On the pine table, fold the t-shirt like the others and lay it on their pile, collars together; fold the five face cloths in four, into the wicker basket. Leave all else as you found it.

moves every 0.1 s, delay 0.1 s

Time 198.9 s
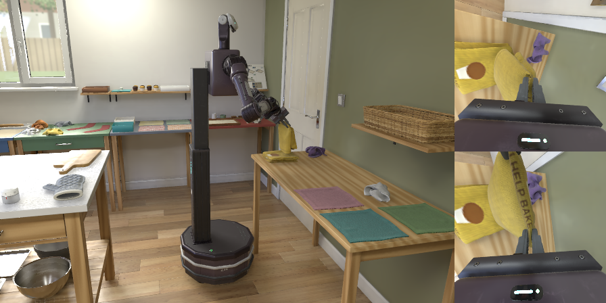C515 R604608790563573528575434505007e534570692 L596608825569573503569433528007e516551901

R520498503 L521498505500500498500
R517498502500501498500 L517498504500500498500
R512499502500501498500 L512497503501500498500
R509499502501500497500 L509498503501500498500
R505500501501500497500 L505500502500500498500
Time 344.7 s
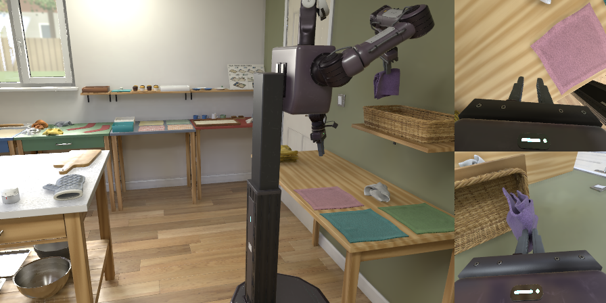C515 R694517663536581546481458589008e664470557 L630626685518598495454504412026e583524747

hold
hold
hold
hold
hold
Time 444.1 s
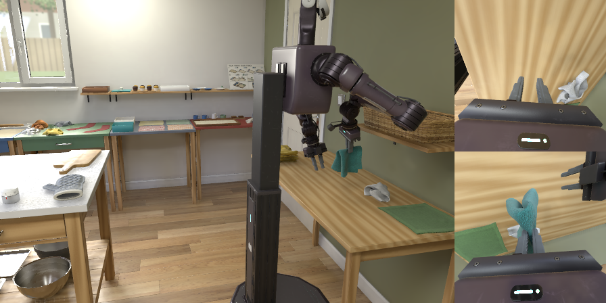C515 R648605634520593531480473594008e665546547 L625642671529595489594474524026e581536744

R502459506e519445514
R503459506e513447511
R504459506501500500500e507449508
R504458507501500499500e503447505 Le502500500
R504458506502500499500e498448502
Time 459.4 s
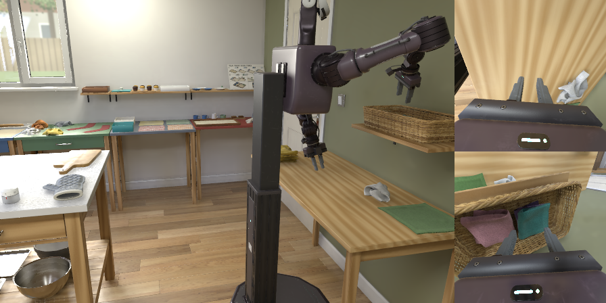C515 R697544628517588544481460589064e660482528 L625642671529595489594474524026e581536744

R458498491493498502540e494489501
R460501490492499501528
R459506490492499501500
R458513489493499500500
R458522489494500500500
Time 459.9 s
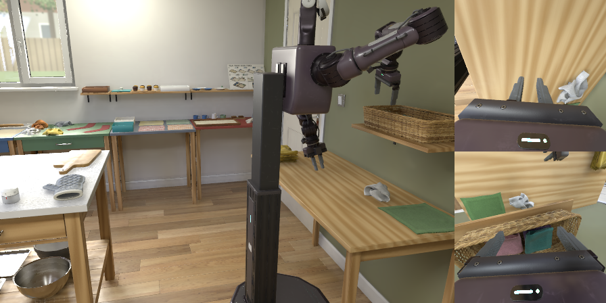C515 R675545624514594531480472594110e657476528 L625642671529595489594474524026e581536744

R460530489494500500500
R465535490494499500500e509501515
R471538491494499500500e510500521
R481537494494500500500
R491535495495500500500
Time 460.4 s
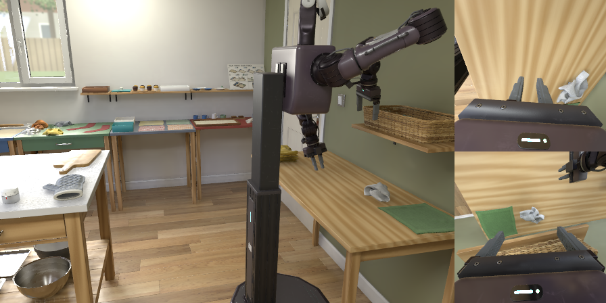C515 R656563619515597520479483596110e660476534 L625642671529595489594474524026e581536744

R497535492497500499500
R500536487499500498500
R502537482499500498500
R503538479499500498500e506520494
R504539476499500498500
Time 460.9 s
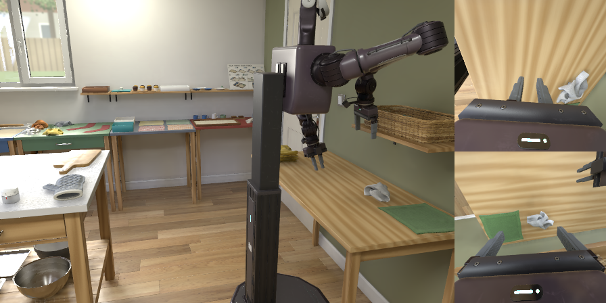C515 R656583613517597515479489597110e667485540 L625642671529595489594474524026e581536744

R504540475499500498500
R505540474499500498500e499535476
R505539473499500498500e494541470
R505539474499501498500e489544468
R504539475499501497500e484544467
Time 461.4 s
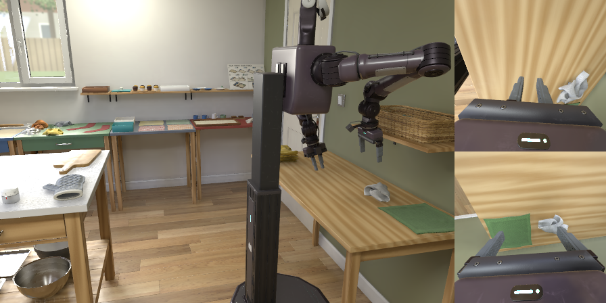C515 R659606599520597513479492597110e667502529 L625642671529595489594474524026e581536744

R506538477499500496500e481536472
R508537478500500494500e477529473
R510537479500500493500e476525475
R513537479499500493500e477523479
R516536480499500493500e479522485
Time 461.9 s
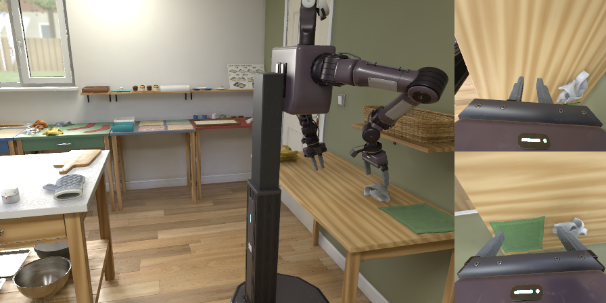C515 R664627587529595511479496598110e656521514 L625642671529595489594474524026e581536744

R519535481500500493500e483518489
R520534484500500493500e490517496
R521532487500500493500e498515503
R524529492501500494500e499516505
R524525496502500494500e500517507
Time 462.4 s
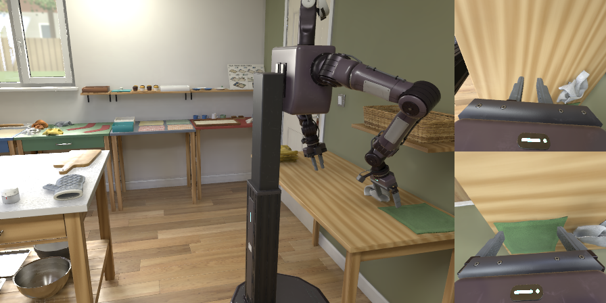C515 R675647577541591508479500598110e649531510 L625642670529595489594474524026e581536744

R520518498502500495500
R515510500501499497500
R508504501
hold
hold
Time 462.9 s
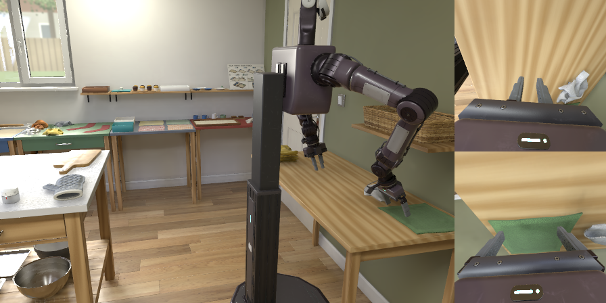C515 R683654576545589510479500598110e650536513 L625642671529595489594474524026e581536744

hold
R504501502
R509504504
R513508505
R515510506
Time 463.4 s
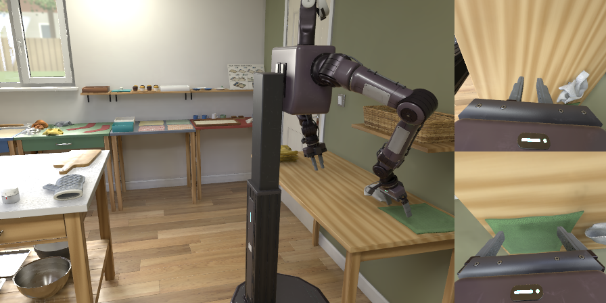C515 R686656577546588510479500598110e651537514 L625642671529595489594474524026e581536744

R513512506
R509514504
R506516502
R504516501
R501514501
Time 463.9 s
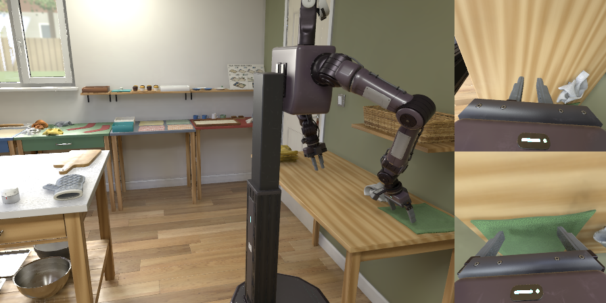C515 R692664579545589510479500598110e654542520 L625642671529595489594474524026e581536744

R500510500
R500505499
hold
hold
R499502499
R498502499
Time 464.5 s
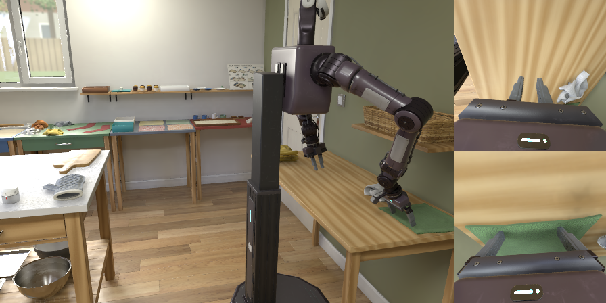C515 R693667580546588510479500598110e654545523 L624642671529595489594474524026e581536744

R494502498
R488502497500500501500
R479502496500500503500
R471503495500500504500
R467503493499500505500
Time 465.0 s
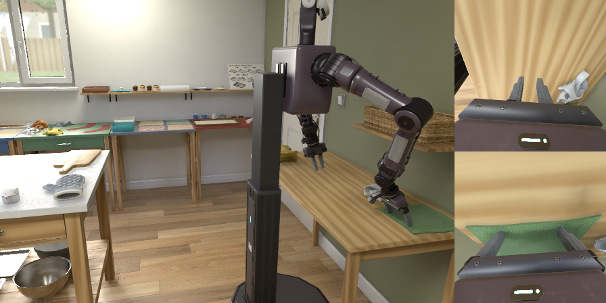C515 R688667579544589510479500598110e653545522 L625642671529595489594474524026e581536744

R465503493499500505500e497498495
R465503493499500505500
R466503493499500505500
R465503493499500505500
R464503493499500505500
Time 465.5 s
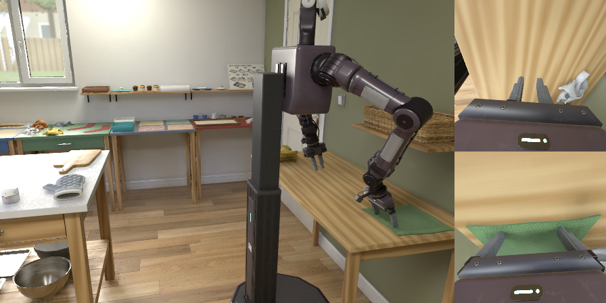C515 R671667576538592508479500598110e651544518 L625642671529595489594474524026e581536744

R464503493499500506500
R464503493499500506500
R465503493499500505500e488504491
R465503493499500505500
R464503493499499506500
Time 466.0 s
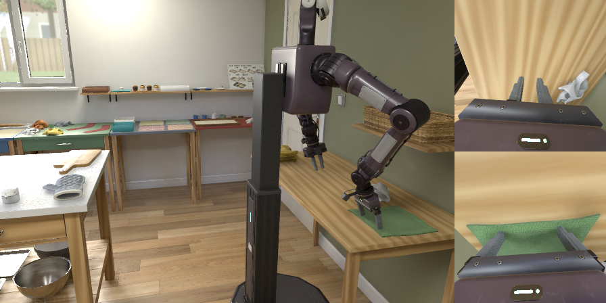C515 R654668573530595506480500598110e646545514 L625642671529595489594474524026e581536744

R465503492499499506500
R466503493499500505500
R465503493499500505500
R464503493499500505500e488505494
R465503493499500505500e487505494
